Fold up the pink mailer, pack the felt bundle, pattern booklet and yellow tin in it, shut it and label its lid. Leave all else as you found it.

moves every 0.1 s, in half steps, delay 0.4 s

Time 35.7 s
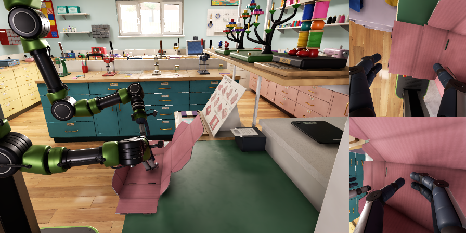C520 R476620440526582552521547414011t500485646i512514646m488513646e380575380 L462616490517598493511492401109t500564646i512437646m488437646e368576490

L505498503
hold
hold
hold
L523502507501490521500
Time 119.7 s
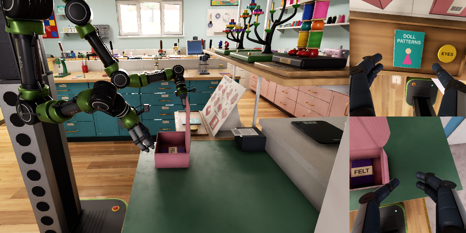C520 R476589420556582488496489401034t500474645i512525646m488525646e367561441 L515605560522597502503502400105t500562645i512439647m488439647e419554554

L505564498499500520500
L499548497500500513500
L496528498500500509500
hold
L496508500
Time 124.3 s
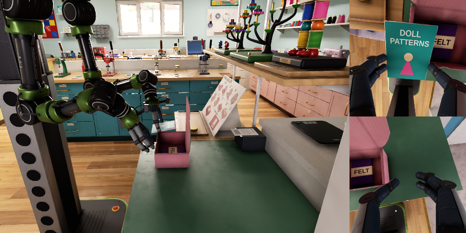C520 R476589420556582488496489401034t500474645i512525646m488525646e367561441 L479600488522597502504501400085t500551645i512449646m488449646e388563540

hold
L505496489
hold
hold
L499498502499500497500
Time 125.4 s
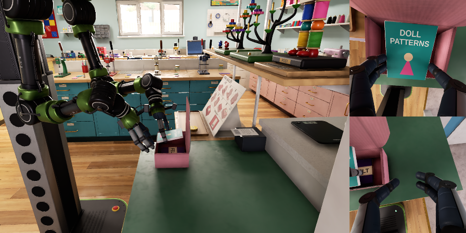C520 R476589420556582488496489401034t500474645i512525646m488525646e367561441 L488600466524597501504500400085t500551645i512449646m488449646e402559529

L498498504
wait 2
L509520500501502507500
L519540498502502514500
L521560497502502519500
L516566499503502517500
L509568500
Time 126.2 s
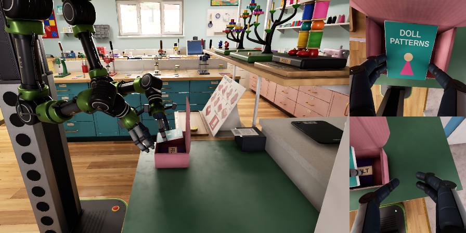C520 R476589420556582488496489401034t500474645i512525646m488525646e367561441 L488600466524597501504500400085t500551645i512449646m488449646e401559529

L502564501
L497554501
L497540501
L497524501
hold
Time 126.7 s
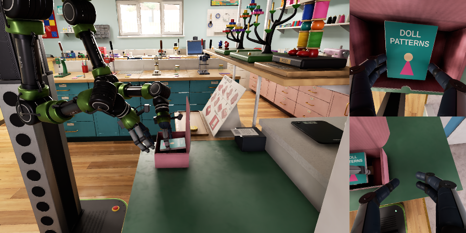C520 R477589420556582488496489401034t500474645i512525646m488525646e367561441 L491612465514599502502502400085t500551645i512449646m488449646e408557527

hold
hold
hold
L497502501499500502500t500489500i500509500m500508500
Lt500496500i500503500m500503500
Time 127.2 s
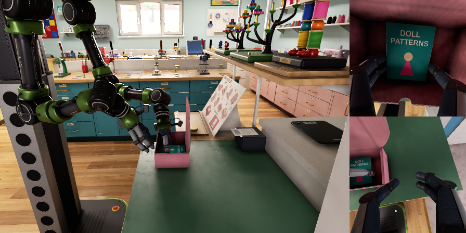C520 R476589420556582488496489401034t500474645i512525646m488525646e367561441 L491619465514599502502502400084t500551645i512449646m488449646e408557526

Lt500501500i500499500m500499500
Lt500502500i500498500m500498500
Lt500503500i500497500m500497500
Lt500504500i500496500m500496500
Lt500510500i500491500m500492500
Lt500508500i500494500
Lm500496500
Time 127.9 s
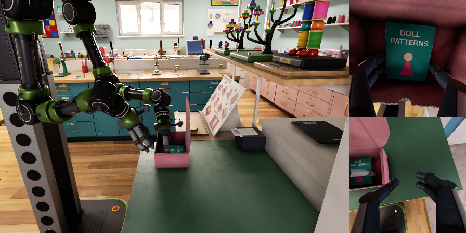C520 R476589420556582488496489401034t500474645i512525646m488525646e367561441 L491619465514599502502502400088t500553645i512447646m488447646e409557526

Lt500501500
L499498502
hold
hold
L499472502t500489501i500509500m500510501
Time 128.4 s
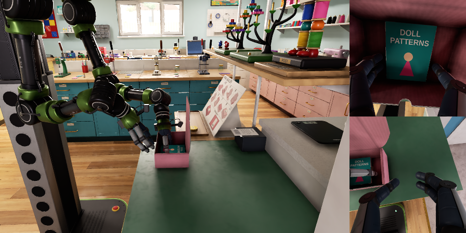C520 R476589420556582488496489401034t500474645i512525646m488525646e367561441 L491619465514599502502502400105t500562645i512440646m488440646e409557526

L496442503499500497500t500486501i500512500m500513501
L488404510499500488500t500487500i500512500m500513500
L477386524498500481500t500496500i500503500m500503500
L469402547498500481500t500487500i500510501m500509500
L470432577498500486500t500497500i500503500m500502500
L475464611t500489499i500509500m500509500
L483482639t500504500i500499500m500499500
L491492655
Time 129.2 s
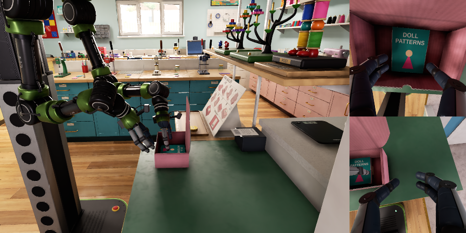C520 R477589420556582489496489401034t500474645i512525646m488525646e367561441 L490608466518598501502501400080t500549645i512451646m488452647e405558528

L497496660i500497500
L503496654
L507498649
L513498646
L523500640
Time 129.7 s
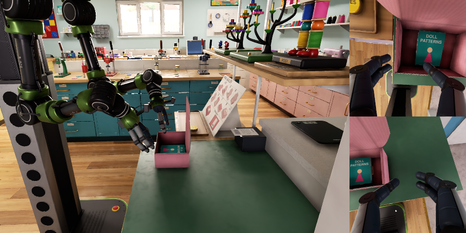C520 R476589420556582489496489401034t500474645i512525646m488525646e367561441 L486599487524597500502500400071t500544646i512456647m488456647e394562538

L557506609501498498500
L590514575502498496500
L619518545
L630520530505496496500
L629520525
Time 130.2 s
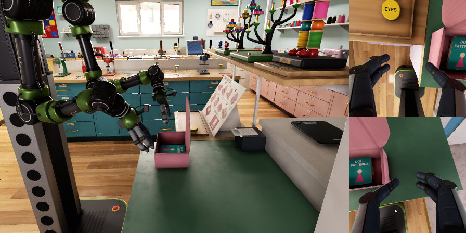C520 R476589420556582489496489401034t500474645i512525646m488525646e367561441 L488599517524597500502500400075t500546646i512455647m488455647e390563543

L618518524503496495500
L589512518
L556506513502498496500
L526502506501498498500
hold
